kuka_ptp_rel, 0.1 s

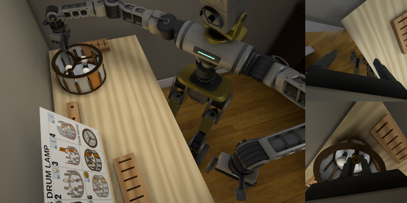R joints 64 89 -67 47 -88 87 -153, 276 -727 166, 1 0 -100, -94 -35 -1, 25. L joints 123 51 -124 97 -71 81 -134, 460 280 242, 0 0 -100, 13 -99 0, 110. Torso joints 457. Base. Camera 785 169 969, -50 -30 -81, -56 83 4

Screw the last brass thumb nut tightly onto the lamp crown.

R: PTP_REL {A1 -0.33, A2 -0.01, A3 -0.23, A4 -0.03, A5 0.38, A6 -0.42, A7 -0.04}
R: GRIP(0.0)
